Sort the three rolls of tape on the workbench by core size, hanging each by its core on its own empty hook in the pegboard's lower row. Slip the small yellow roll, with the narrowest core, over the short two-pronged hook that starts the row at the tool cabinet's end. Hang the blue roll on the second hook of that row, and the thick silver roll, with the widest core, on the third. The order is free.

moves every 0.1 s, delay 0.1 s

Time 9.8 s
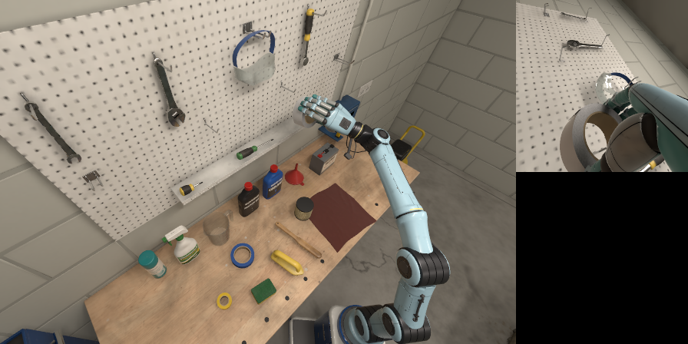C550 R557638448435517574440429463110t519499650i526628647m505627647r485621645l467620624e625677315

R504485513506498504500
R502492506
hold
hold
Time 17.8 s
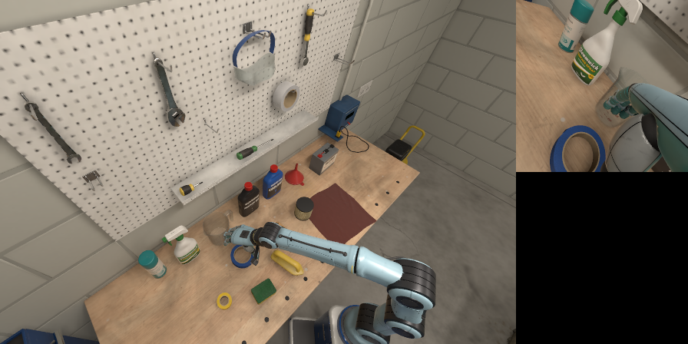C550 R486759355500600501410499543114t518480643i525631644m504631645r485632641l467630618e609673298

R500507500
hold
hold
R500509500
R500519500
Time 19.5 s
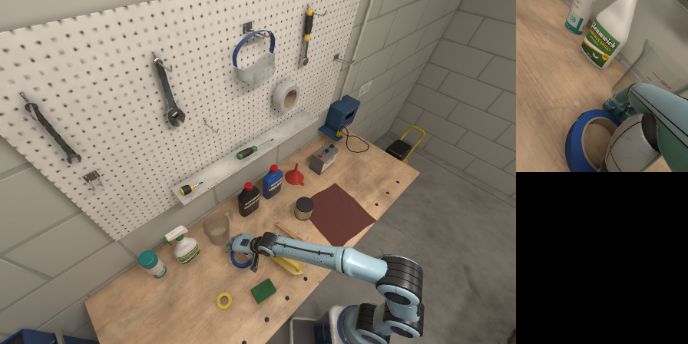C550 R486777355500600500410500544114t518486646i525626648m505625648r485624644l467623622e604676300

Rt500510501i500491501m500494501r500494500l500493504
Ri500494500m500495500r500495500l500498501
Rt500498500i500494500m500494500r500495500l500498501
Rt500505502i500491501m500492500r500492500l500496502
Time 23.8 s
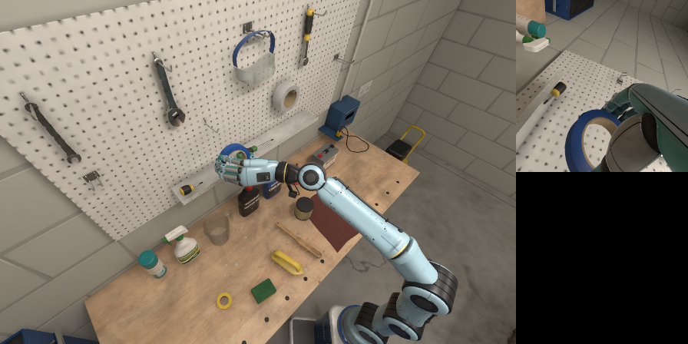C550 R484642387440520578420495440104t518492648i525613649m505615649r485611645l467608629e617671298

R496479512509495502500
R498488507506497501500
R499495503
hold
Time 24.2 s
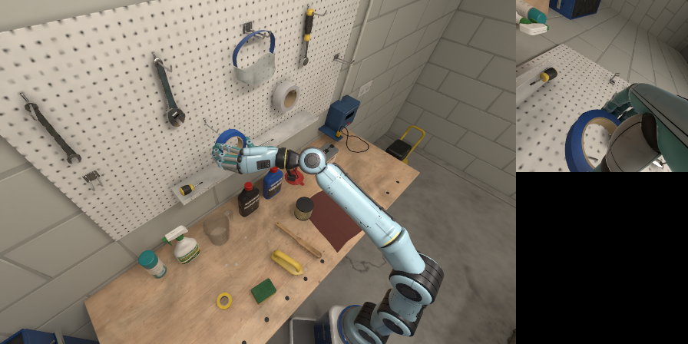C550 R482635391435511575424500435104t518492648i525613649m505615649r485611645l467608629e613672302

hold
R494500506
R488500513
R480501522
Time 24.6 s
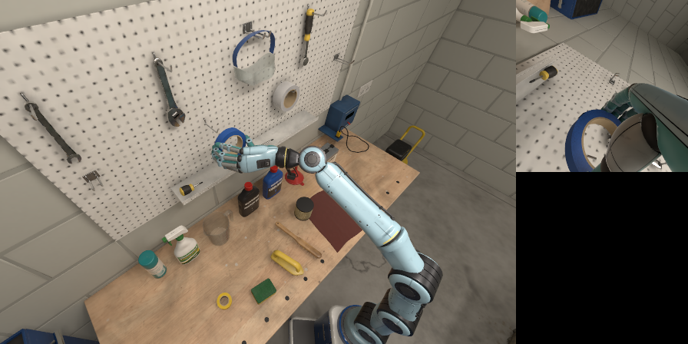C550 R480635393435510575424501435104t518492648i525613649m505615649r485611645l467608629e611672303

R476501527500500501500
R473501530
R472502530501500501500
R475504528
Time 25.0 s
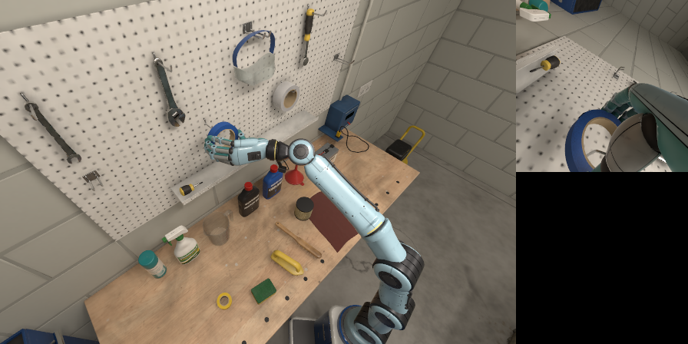C550 R471635403435510575424500435104t518492648i525613649m505615649r485611645l467608629e601675314

R478508524502500502500
R485512517502500502500
R490515511503500503500
R495516505503500503500
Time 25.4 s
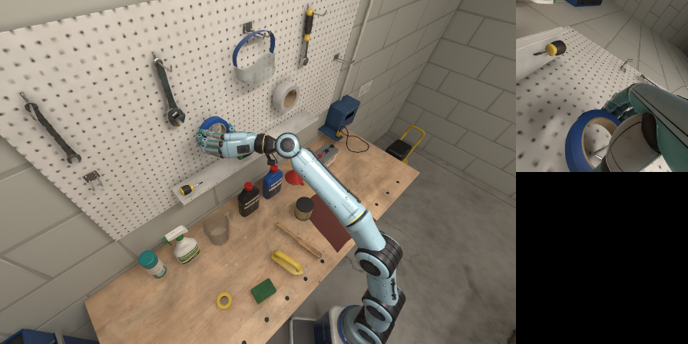C550 R465638410435508575424500435104t518492648i525613649m505615649r485611645l467608629e595678319

R498516503503500503500
R499512501
hold
hold
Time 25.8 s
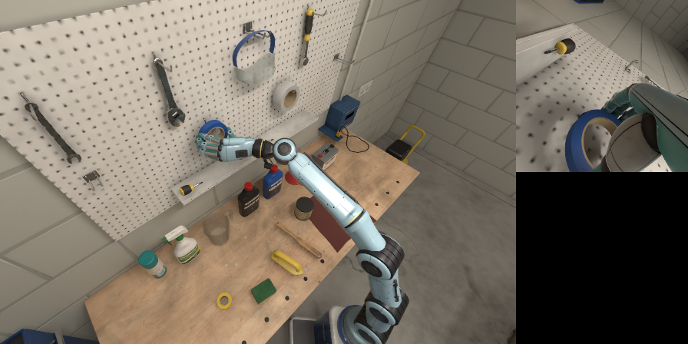C550 R465643411435504576424500435104t518492648i525613649m505615649r485611645l467608629e597678318

hold
Rt500513503i499492501m500495500r500499500
Rt500504501i500497500m500498500
Rt500501500i500501500m500501500r500501500
Rt500501500l500501500
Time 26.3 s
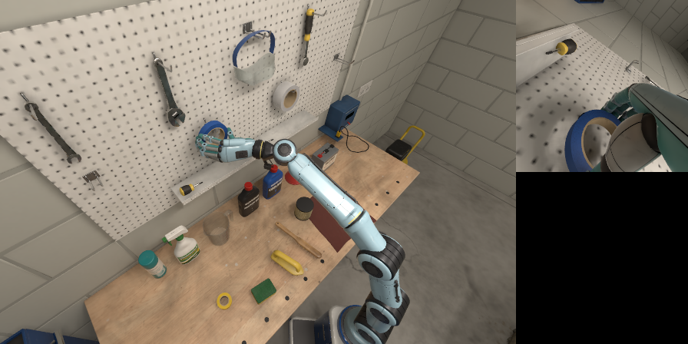C550 R464643411435504576424500435107t519490648i526614649m505615649r485612645l467608629e597678318

Rt499500500i500501500m500501500r500501500l500502499
Rt500499500i500501500m500501500r500502500
Rt500498499i500503500m500503500r500504500l500504498
Rt500494497i500508500m500508500r500509500l500508497
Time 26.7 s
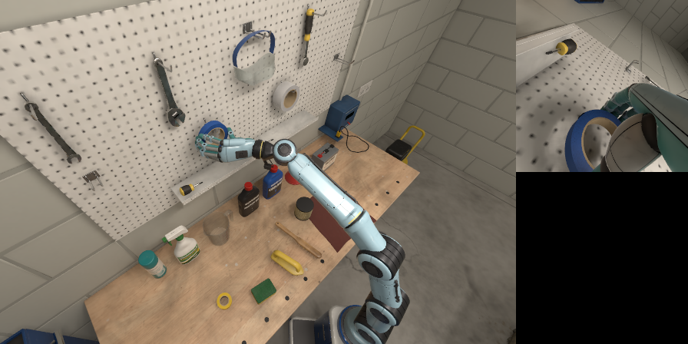C550 R464643411435504576424500435110t518489647i526616649m505617649r485613645l467607630e597678318

Rt500491495i500512497m500511498r500514498l500511496
Rt499493496m500509498r500512498l499514494
Rt499497499i499504498l500511494
Rt500501501
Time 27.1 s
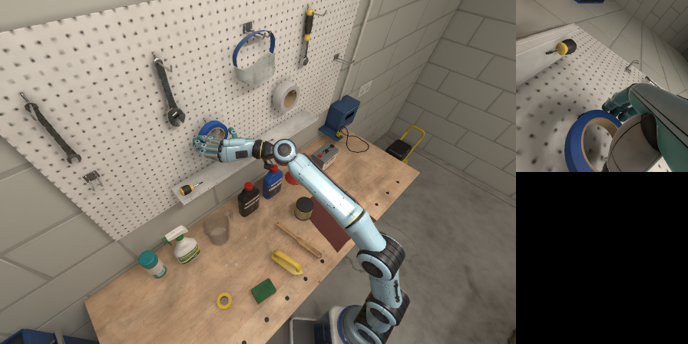C550 R464643411435504576424500435114t518481643i526628646m505628647r485628643l467619624e597678318

Rl499506496
Rt500502501
hold
hold
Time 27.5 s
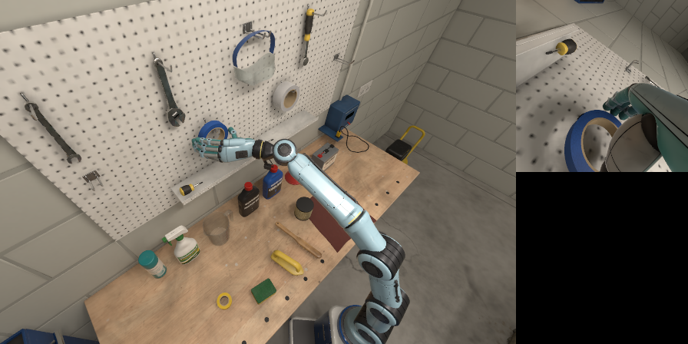C550 R464643411435504576424500435114t518483645i525628646m505629647r485629643l466627619e597678318

hold
R506500494t500498499i500502499m500502499r500502498l500502499
R513500486
R523499475r500502499e527486473
R529499467
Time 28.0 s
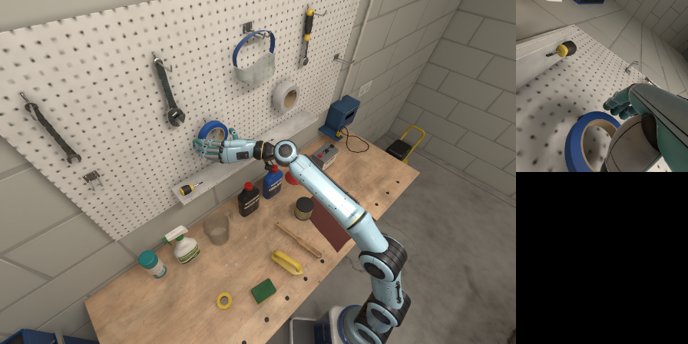C550 R468643407435503576424500435114t518481644i525630645m505630646r485631641l466629618e602676313

R533501461499500499500
R534503458498501499500t500502501i500498501m500498501r500498501l501498501
R530509456494502498500t500506503i500494503m500494503r500495503l501495503
R523516455490503497500t500509504i500491504m500491503r500492503l500493505
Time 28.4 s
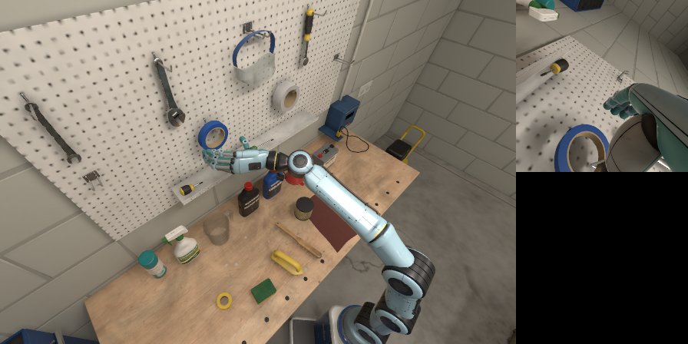C550 R479644393435505576424499435114t518483645i525628646m505628647r485629643l467627620e616671299

R513523456486504495500t500511503i500489503m500489502r500490502l500492505
R504528458483505495500t500511501i500489501m500489500r500489501l500492505
R498533462480505494500t500508500i500491500m500489500r500489500l501494503
R495535463479506494500t500505500i500492500m500490500r500489500l500495503
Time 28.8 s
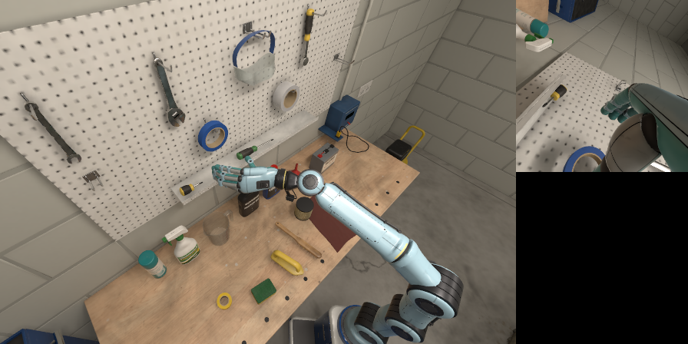C550 R482653379440520577420492440102t518496648i525615649m505616649r485617645l467618625e624670291

R494535463479506494500t500505500m500495500r500495500l500496502
R493536464479506494500t500506500i500495500m500495500r500496500l500496502
R493537465478506494500t500505500r500497500l500498501
R493537465478506494500t500502500i500499500m500499500l500497501
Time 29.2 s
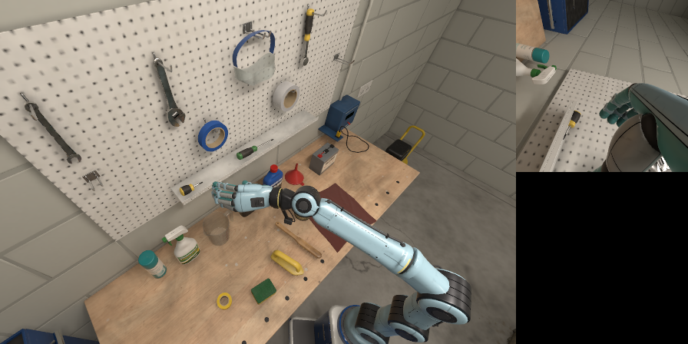C550 R480668365449546572415483450086t518503648i525607649m505607649r485608645l467611628e627670289

R493536464478506494500t500508500i500496500m500497500
R492537465479506494500t500502500i500499500m500499500
R492537465479506494500m501500500
R492537466479506494500m500501500l500499500
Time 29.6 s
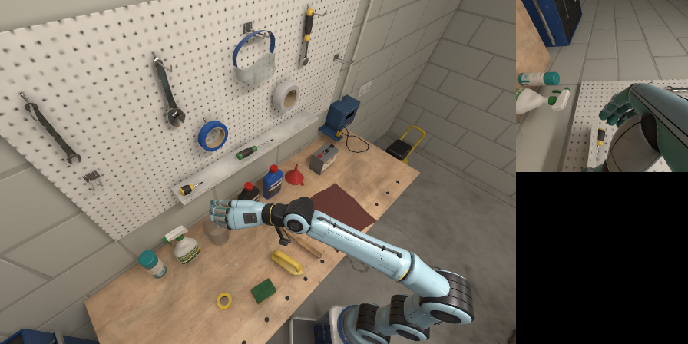C550 R478682352458567561410478462081t518507648i525605649m505605649r485607645l467609629e627670289

R492537466478506494500
R492537466478506494500t500499500
R492538466478506494500l500501500
R492538466479506495500
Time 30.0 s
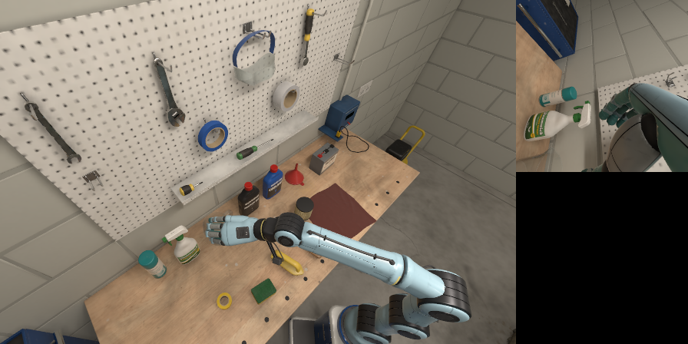C550 R475695341466581547407476474082t518506648i525606649m505606649r485607645l467608629e624670290

R493538467479506494500
R492538467479506494500l500499500
R492539467479506494500
R492541467479506494500
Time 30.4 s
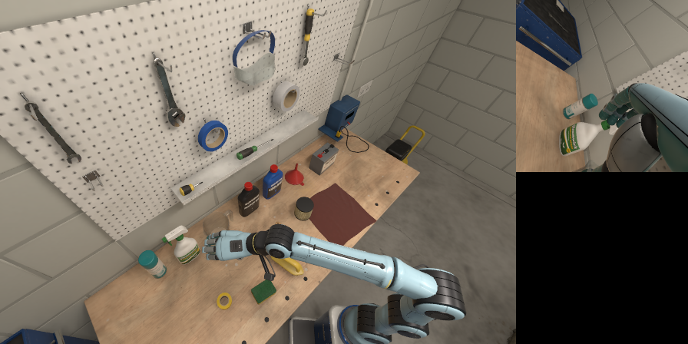C550 R473709328474593527403477487082t518506648i525606649m505606649r485607645l467608629e620670290

R493543468479506495500l501498501
R493546470479506495500
R494552472479506495500
R494556475480506495500l500502500
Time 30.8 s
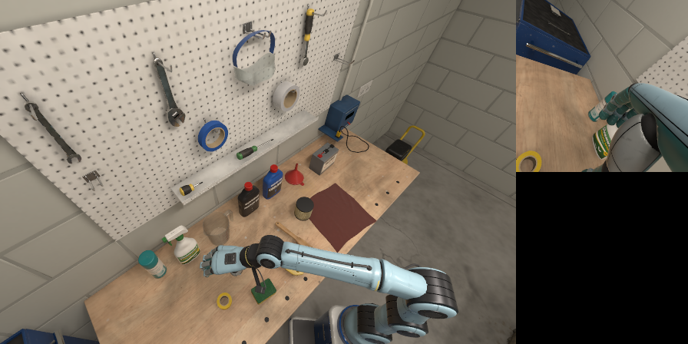C550 R471725316482598504402482500082t518506648i525606649m505606649r485607645l468607630e616671291

R495560479482505495500
R496562484484504495500
R497560489487504496500
R498554494490503497500
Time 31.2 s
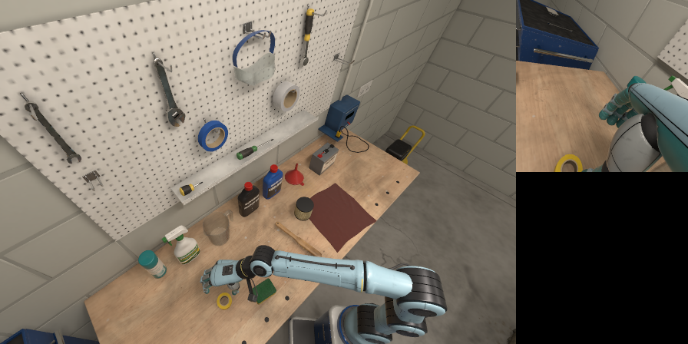C550 R469746308487598484401489509082t518505648i525606649m505606649r485607645l468607630e609673293

R499542497493502499500
R500530499495501499500
R501516499
R500507500
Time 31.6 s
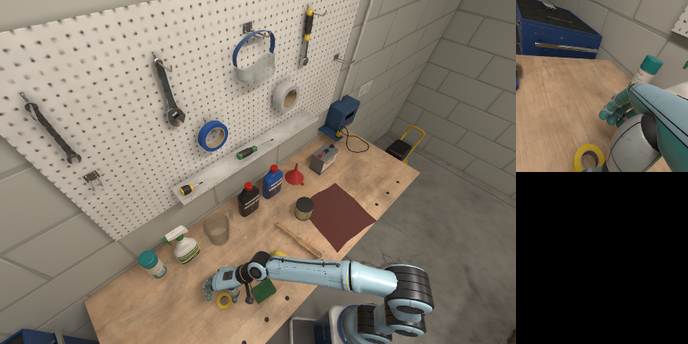C550 R469760307489596476401492512082t518505648i525606649m505606649r485607645l468607630e605674294

hold
hold
hold
R500508500
R500519500
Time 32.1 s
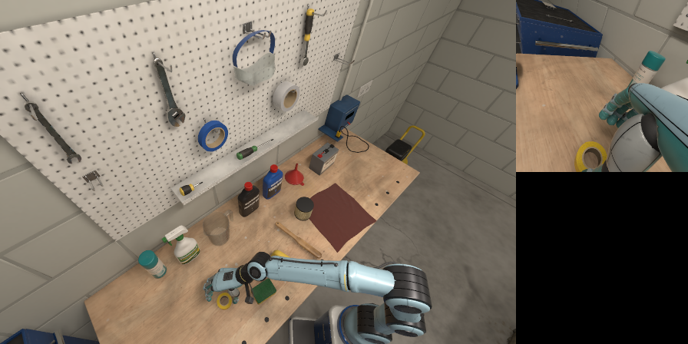C550 R469761307489596475401492513082t518505648i525606649m505606649r485607645l468607630e605674294

R500531500
R501537500
R500535500
R501528500
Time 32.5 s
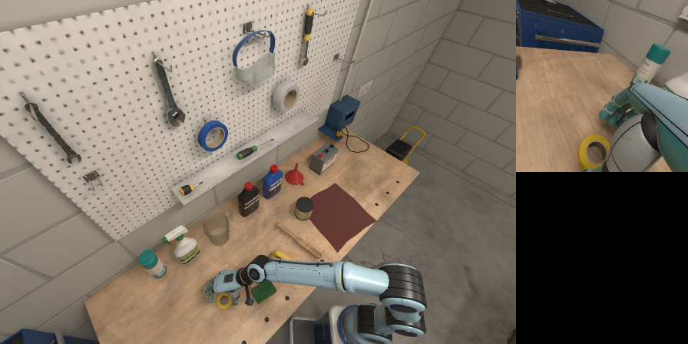C550 R469773307489596475401492512082t518505648i525606649m505606649r485607645l468607630e601676295

R500516500
hold
Rt500502500i500499500m500498500r500498500l499499500
Rt499506500i500495500m500495500r500495500l499495500
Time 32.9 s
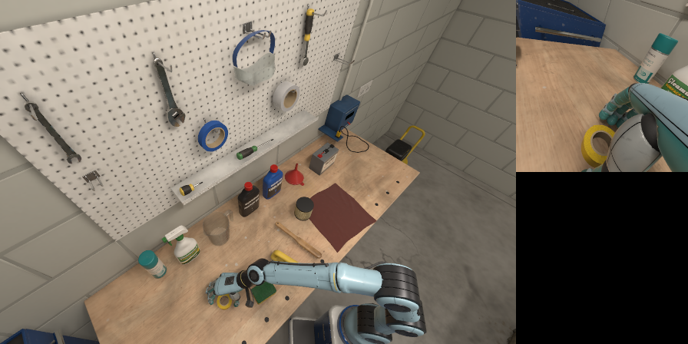C550 R469776307489596475401492513083t518505648i525606649m505606649r485607645l468607630e600677296

Rt499509500i500492500m500491500r500492500l499493500
Rt499512500i500490500m500490500r500490500l500491499
Rt499513500i500489500m500489500r500489500l500491500
Rt499512500i500490500m500495500r500490500l500496500
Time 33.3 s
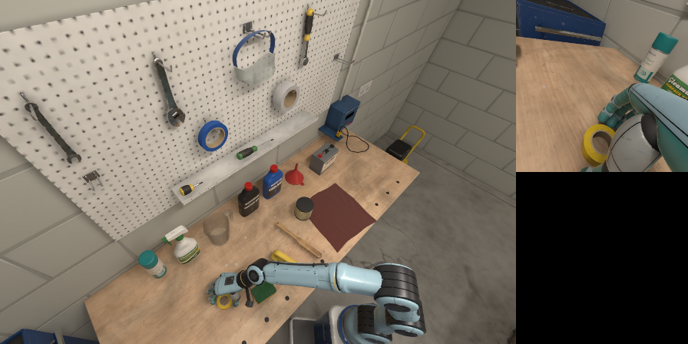C550 R469777307490596475401493513064t519512648i525594649m505594649r485595645l467595630e600677296

Rt499511500i500495500m500495500r500495500l500496500
Rt499502500i500499500m500499500r500495500l500496500
Rt500509499i500496499m500498499l500496500
Rt500516498i500492499m500496499r500497500
Rt500519498i500492499m500495499
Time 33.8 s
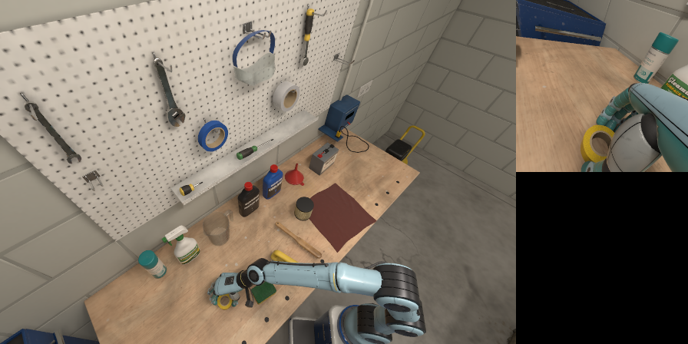C550 R469777307490596475401493513056t519516648i525589649m505591649r485587645l467589630e600677296

Rt500520497i500490498m500493499r500499500l500499500
Rt500520497i500489498m500492499r500496500l500496500
hold
hold
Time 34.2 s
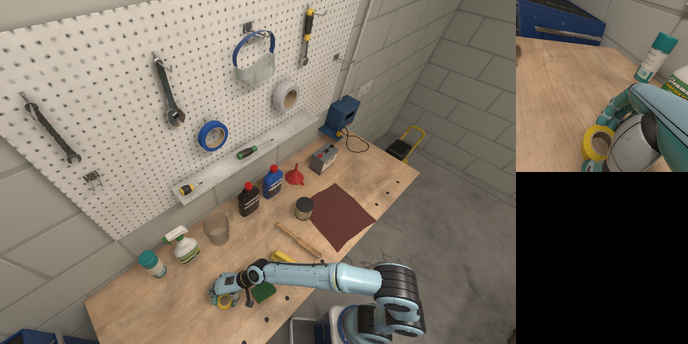C550 R469777307490596475401492513054t519517648i525589649m505590649r485584645l467587630e600677296

R499493499501501502500
R499482499
R499464499502502504500
R498451501503502505500
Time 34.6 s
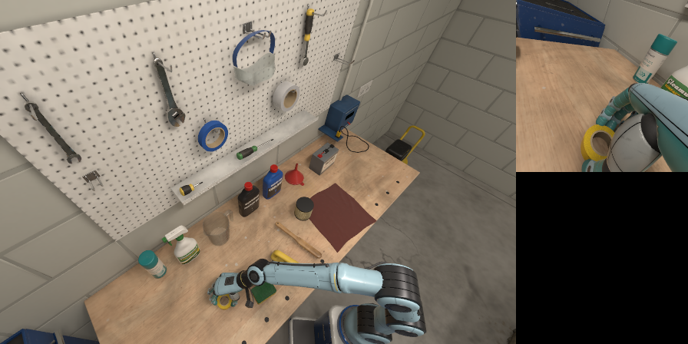C550 R468771307487596476401490514054t519518648i525589649m504590649r485583645l467585630e602676295

R495441502504502507500
R492436503505503508500
R489434503506504509500
R487434504506504510500
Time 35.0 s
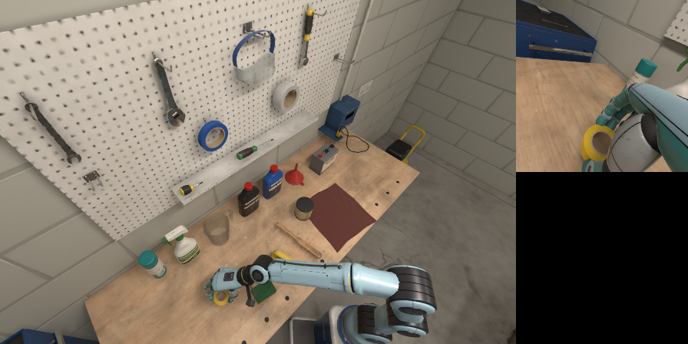C550 R466750308478596483403481516054t519518648i525589649m504590649r485583645l467585630e610673293

R484435505507504511500
R481436506508505512500
R478438506509505513500
R476439507509506514500
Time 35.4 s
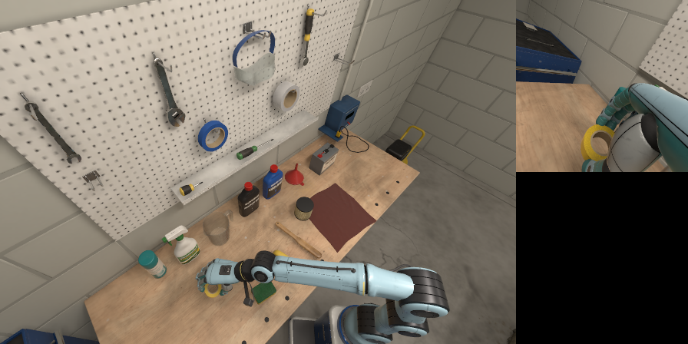C550 R460730310466594492407468519054t519518648i525589649m504590649r485583645l467585630e614672291

R475440508509506515500
R474441508509506516500
R473442509510506516500
R472442508510506516500
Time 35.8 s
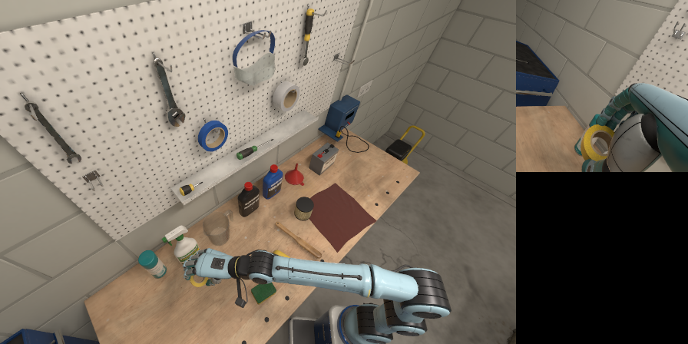C550 R449706314448585507417448521054t519518648i525589649m504590649r485583645l467585630e612671291

R472443508510506516500
R473444509510506515500
R472444510510506515500e479506501
R471444512510506516500
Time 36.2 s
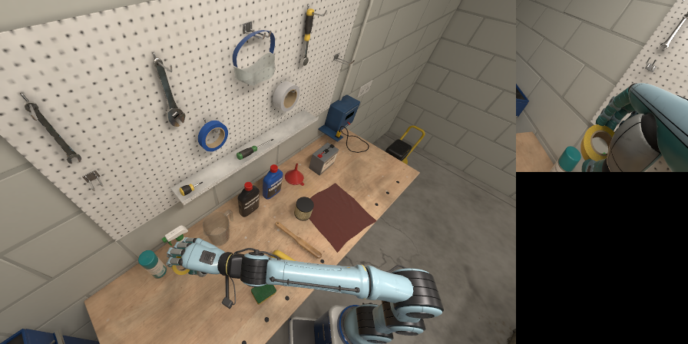C550 R438686318435573521429432519054t519518648i525589649m504590649r485583645l467585630e606673291

R470444513510506516500
R469444514510506516500
R469444514510506516500
R468446515510506516500
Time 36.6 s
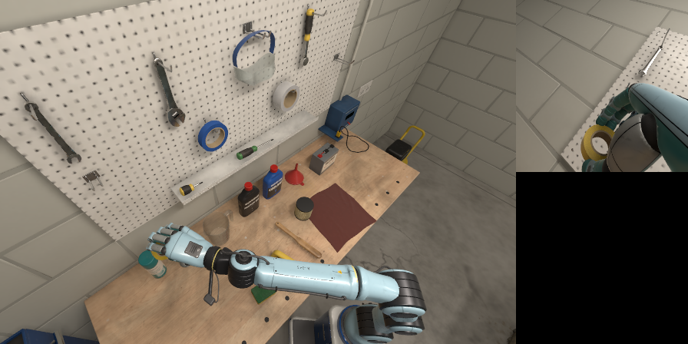C550 R429668322426560532442420515054t519518648i525589649m504590649r485583645l467585630e595678292

R467446516510506517500
R466447517510506517500
R465448519510507516500
R465449519510507516500
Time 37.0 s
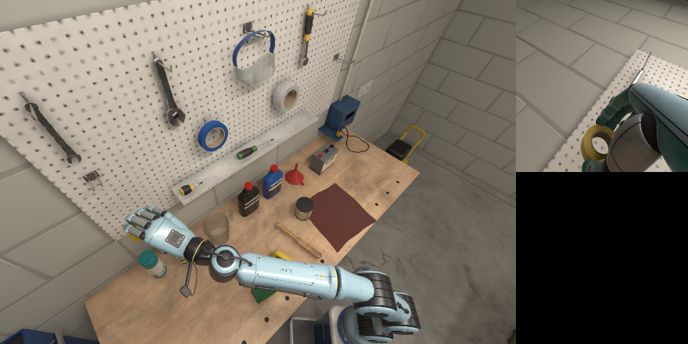C550 R417648328419541543459409508054t519518648i525589649m504590649r485583645l467585630e578687294

R466452518509506515500
R470457517509505514500
R476466514507504512500t499519498m501491498
R482475511505504509500
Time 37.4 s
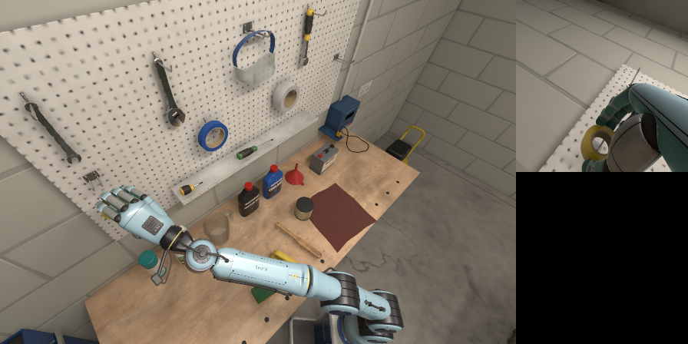C550 R406631335418522552474403500054t519518648i525589649m504590649r485583645l467585630e557698297

R489485506503503506500
hold
hold
hold
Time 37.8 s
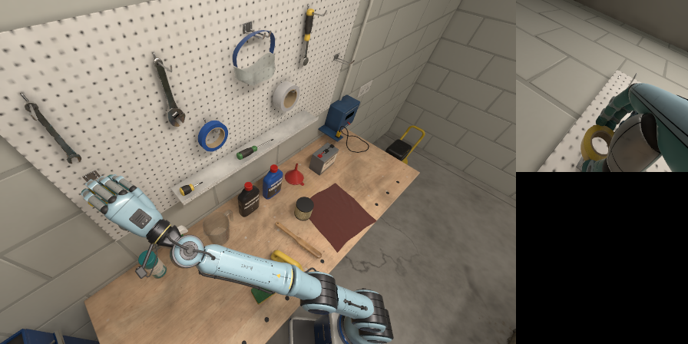C550 R402626337418515555480402498054t518517648i525588649m505590649r485583645l467585630e550702298

hold
R495502506
R490505511500501499500
R486508516
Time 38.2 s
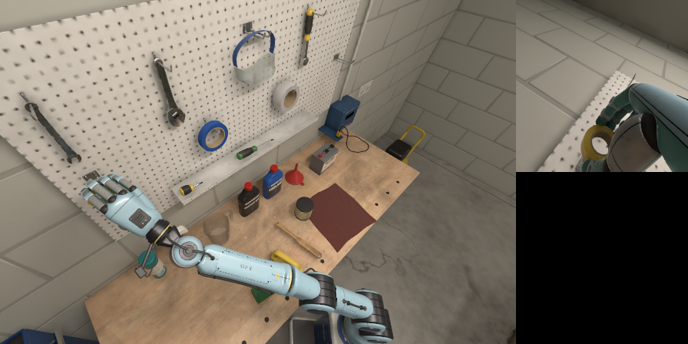C550 R401626338418515555480402498054t518517648i525588649m505590649r485583645l467585630e548703299

R486507515500502499500t501520497i499490499
R488506513
R490505509
R493504508
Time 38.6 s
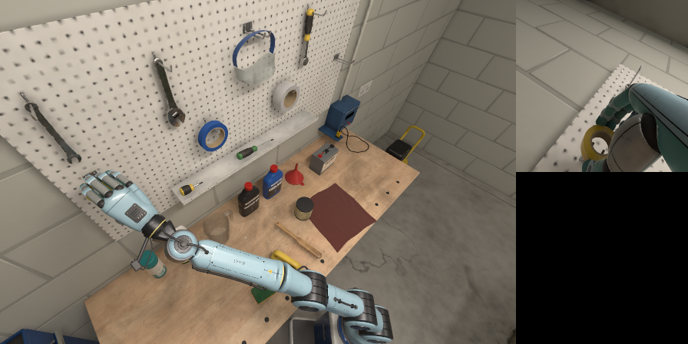C550 R396629343419516557479402498054t519517648i525588649m505590649r485583645l467585630e543706301

R495502507
R495502507
R494502506501500501500
R494504506502500502500e493508504
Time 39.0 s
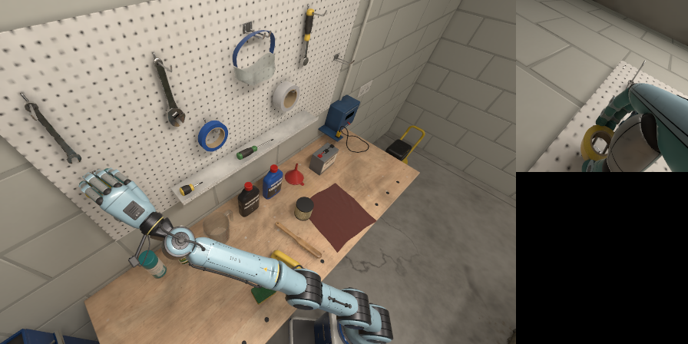C550 R394630346419516557479402498054t519517648i525588649m505590649r485583645l467585630e540708303

R494507506504500504500e494512505
R495509506505500505500e492518506
R494511506506500506500e489525507
R495511506505500505500t500519497m501492498
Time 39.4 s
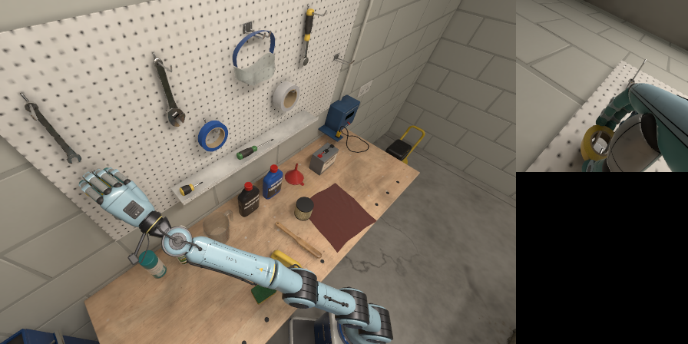C550 R392632348419509558484402493054t519517648i525589649m505590649r485583645l467585630e537714305

R496510505504500504500
R499506503
hold
hold
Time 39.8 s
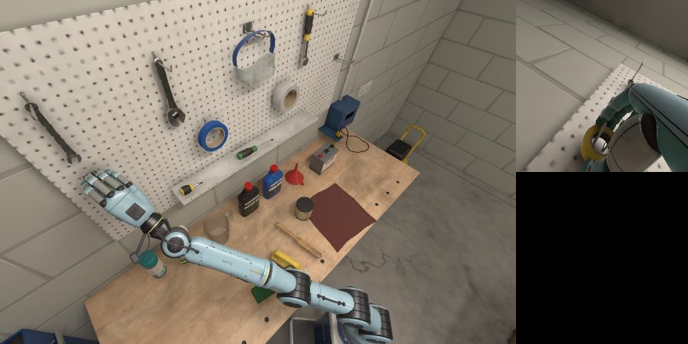C550 R391635349419504558488401489054t519517648i525589649m505590649r485583645l467585630e534720306

hold
Rt501514498i499492498m500494498
Rt500505500i500497500m500498500
Rt500499500i500501500m500501500
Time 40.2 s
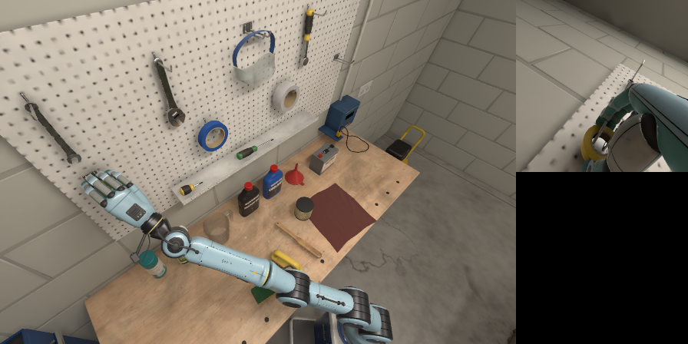C550 R391635349418504558488401489058t519516648i525590650m505592650r485583645l467586630e534720306

Rr500501500l500501500
Rt500499500i500501500m500501500r500502500l500502500
hold
Rt500497500i500503500m500503500r500504500l500504500
Rt500495500i500509500m500506500r500509500l500509500
Rt500493500i500511500m500509500r500514500l501511500
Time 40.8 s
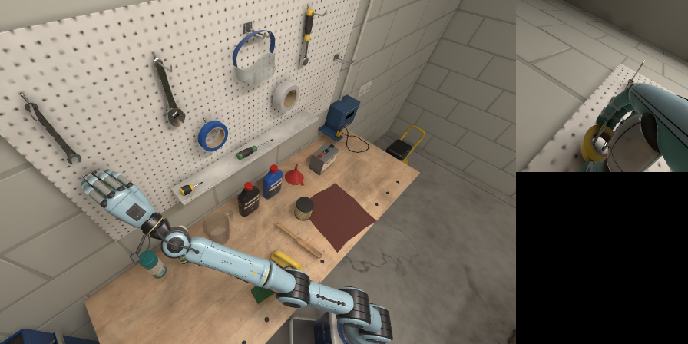C550 R391635349418504558488401489064t519513648i525594650m505595650r485588645l467591630e534720306

Ri500509500m500508500r500515500l501514500
Rt499498500
hold
R501500498t500499500i500501500m500502500r500503500l500503499
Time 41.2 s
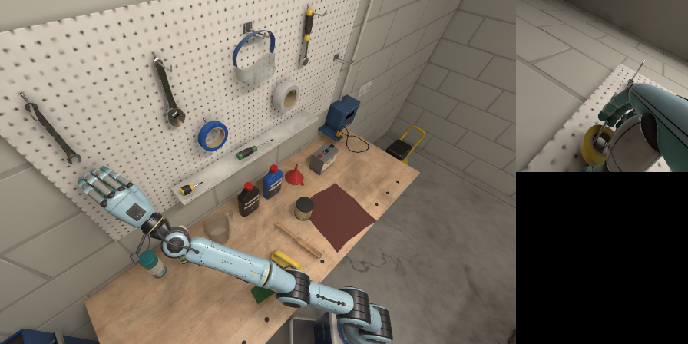C550 R391635349418504558488401489077t518508648i525603650m505603650r485603645l468605630e534720306

R505500494t500498500i500502500e511492496
R512500487r500502500e521486491
R521499478e533479486
R527500470l500499501e543473482
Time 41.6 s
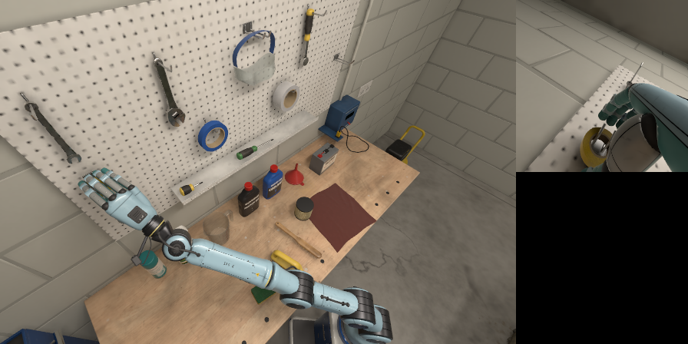C550 R394635346418503558488401489080t518507648i525605650m505604650r485605645l468607629e540717303

R531499464e550468479
R533499462l500500501e550470479
R533500464500500499500l500501500e546476481
R530501466e541482484
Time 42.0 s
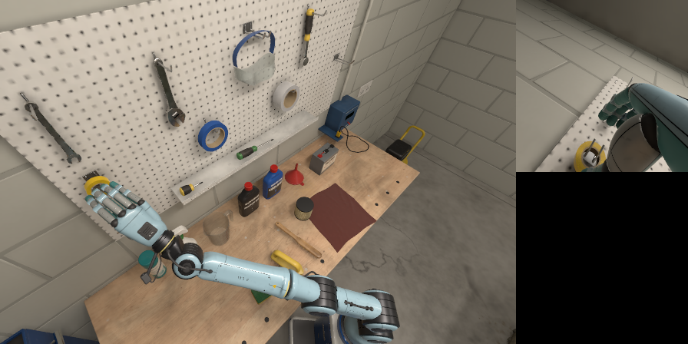C550 R405635333418503558488401489080t518507648i525605650m505604650r485605645l467607630e557707296

R525500473
R518500480
R510500489
hold
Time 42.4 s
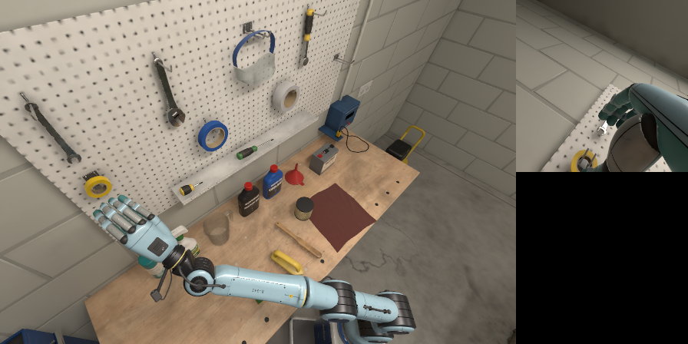C550 R412635325418503558488401489080t518507648i525605650m505604650r485605645l467607630e566704292

hold
hold
hold
hold
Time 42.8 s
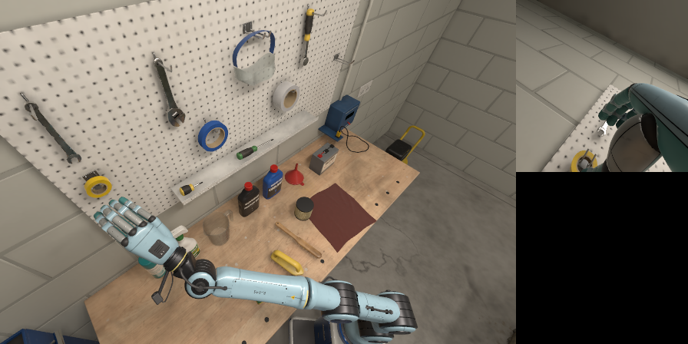C550 R413635324418504558488401489080t518507648i525605650m505604650r485605645l467607630e566704292

hold
hold
hold
hold
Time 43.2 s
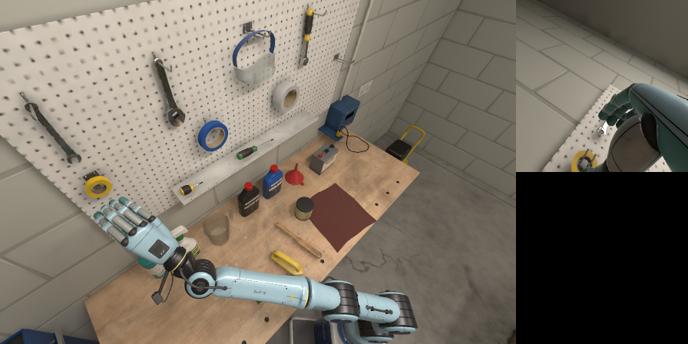C550 R413635324418504558488401489080t518507648i525605650m505604650r485605645l467607630e566704292

hold
hold
